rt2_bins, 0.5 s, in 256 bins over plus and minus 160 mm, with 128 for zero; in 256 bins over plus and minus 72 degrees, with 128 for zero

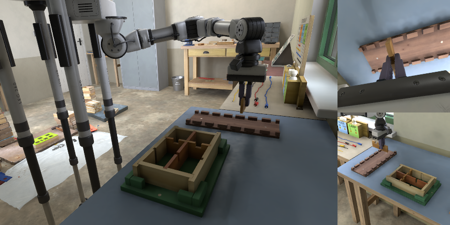R 728 -251 100, 1 0 -100, -90 44 -1, 7. Base. Camera 520 -923 320, -6 94 -35, 100 5 -4

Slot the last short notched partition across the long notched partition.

0 61 61 134 128 128 74 255 128 128 128
